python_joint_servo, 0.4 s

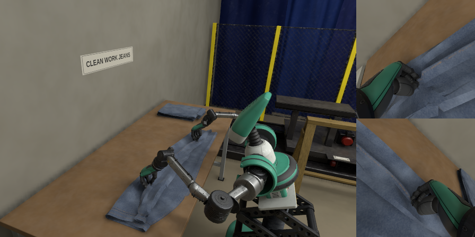R joints 120 74 -79 126 74 -84 55, 538 -247 823, -9 1 -100, 99 -6 -9, 0, tips 18 48 121, 23 57 125, 4 53 123, -13 52 122, -27 54 109. L joints 120 71 -81 103 78 -76 32, 619 324 826, -9 0 -100, -100 2 9, 0, tips 16 -50 121, 23 -56 126, 3 -54 124, -13 -50 122, -28 -52 110. Torso joints 55. Base. Camera 166 1230 1620, 31 -87 -39, -94 -35 4
right.servo_j([2.088, 1.289, -1.374, 2.191, 1.299, -1.468, 0.963])
right.gripper.move(0.000)
right.move_thumb(0.018, 0.048, 0.121)
right.move_index(0.023, 0.057, 0.125)
right.move_middle(0.004, 0.053, 0.123)
right.move_ring(-0.013, 0.052, 0.122)
right.move_little(-0.027, 0.054, 0.109)
left.servo_j([2.091, 1.242, -1.416, 1.800, 1.365, -1.319, 0.556])
left.gripper.move(0.000)
left.move_thumb(0.016, -0.050, 0.121)
left.move_index(0.023, -0.056, 0.126)
left.move_middle(0.003, -0.054, 0.124)
left.move_ring(-0.013, -0.050, 0.122)
left.move_little(-0.028, -0.052, 0.110)
torso.move(0.055)
base.move(0.000, 0.000, 0.000)

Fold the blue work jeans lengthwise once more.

right.servo_j([2.051, 1.287, -1.389, 2.188, 1.273, -1.442, 0.968])
right.move_thumb(0.021, 0.077, 0.102)
right.move_index(0.020, 0.036, 0.115)
right.move_middle(0.004, 0.047, 0.119)
left.servo_j([2.087, 1.240, -1.462, 1.795, 1.359, -1.283, 0.561])
left.move_thumb(0.021, -0.078, 0.102)
left.move_index(0.019, -0.034, 0.115)
left.move_middle(0.005, -0.045, 0.120)
torso.move(0.063)
